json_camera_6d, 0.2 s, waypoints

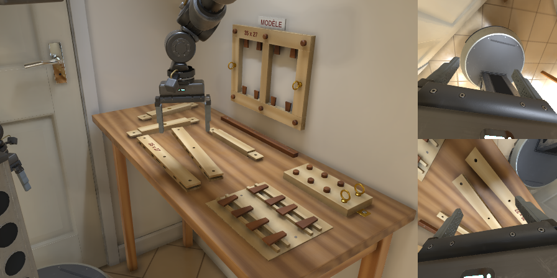R -64 -31 918, 3 92 38, -100 4 -1, 110. L -666 161 1195, 18 88 45, 93 1 -38, 110. Base. Camera 1270, 0 -91 -41
{"right": {"position": [-0.064, -0.031, 0.918], "rotation": [0.027, 0.384, -0.923, -0.999, 0.037, -0.014], "gripper": 0.110}, "left": {"position": [-0.666, 0.161, 1.195], "rotation": [0.335, -0.478, 0.812, 0.926, 0.007, -0.378], "gripper": 0.110}, "base": [0.000, 0.000, 0.000]}

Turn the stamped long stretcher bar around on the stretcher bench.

{"right": {"position": [-0.082, -0.025, 0.922], "rotation": [0.251, 0.381, -0.890, -0.968, 0.113, -0.225], "gripper": 0.110}, "left": {"position": [-0.666, 0.161, 1.195], "rotation": [0.335, -0.478, 0.812, 0.926, 0.007, -0.378], "gripper": 0.110}, "base": [0.000, 0.000, 0.000]}
